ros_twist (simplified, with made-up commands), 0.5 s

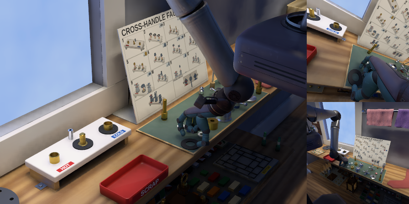R 363 18 19, 2 17 -99, 99 -12 0, 36, tips 15 12 112, 15 82 113, 6 43 75, -10 41 66, -22 39 59. Base. Camera -370 872 734, 64 -61 -47, -69 -73 1

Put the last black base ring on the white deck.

twist: {linear: {x: -0.002, y: -0.001, z: -0.023}, angular: {x: 0.00, y: 0.00, z: 0.01}}
gripper: {position: 0.036}
thumb: {thumb_x: 0.000, thumb_y: 0.000, thumb_z: 0.000}
index: {index_x: 0.000, index_y: 0.000, index_z: 0.000}
middle: {middle_x: 0.000, middle_y: 0.000, middle_z: 0.000}
ring: {ring_x: 0.000, ring_y: 0.000, ring_z: 0.000}
little: {little_x: 0.000, little_y: 0.000, little_z: 0.000}
cmd_vel: {linear: {x: 0.000, y: 0.000}, angular: {z: 0.000}}
